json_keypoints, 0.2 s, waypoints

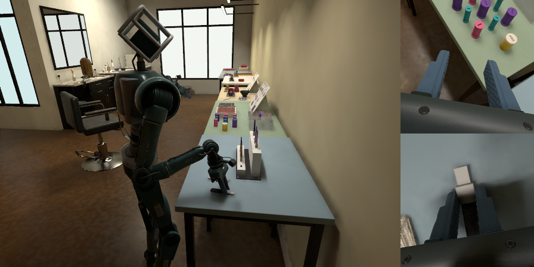R 281 -376 18, 25 -23 -94, -70 -72 -1, 21. L 413 462 268, 74 27 -62, 34 -94 0, 44. Base. Camera -149 -1133 619, 36 86 -36, 92 -39 -2
{"right": {"points": [250.5, -349.0, 131.2, 294.9, -361.7, 18.6, 266.2, -391.1, 18.1]}, "left": {"points": [324.5, 429.9, 341.6, 424.2, 431.8, 267.5, 402.6, 492.1, 267.7]}, "base": [0.0, 0.0, 0.000]}

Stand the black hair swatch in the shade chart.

{"right": {"points": [251.1, -346.5, 142.7, 292.2, -363.5, 30.2, 272.3, -385.8, 30.3]}, "left": {"points": [324.2, 429.8, 341.7, 423.9, 431.7, 267.7, 402.3, 492.0, 267.9]}, "base": [-0.1, 0.0, 0.000]}
